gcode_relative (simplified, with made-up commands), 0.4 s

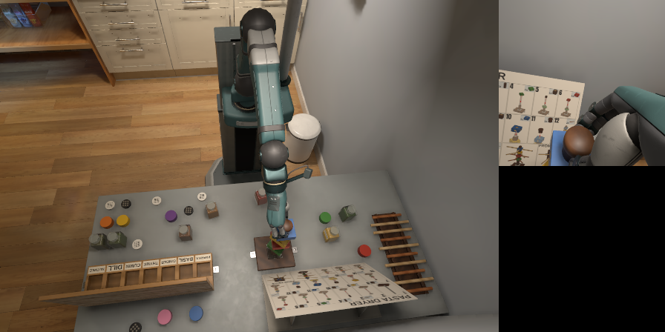R 660 48 337, 16 36 -92, 89 -45 -2, 22, tips 6 29 123, 21 65 125, 5 65 124. Base. Camera 896 -115 1115, -50 9 -86, 11 99 3

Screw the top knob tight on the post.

G91 G1 X-0.5 Y0.1 Z0.1 A0.0 B0.0 C0.0 S35.7
M100 (thumb) -5.6 -30.5 7.1
M100 (index) -0.3 23.6 5.0
M100 (middle) 0.0 17.1 2.4
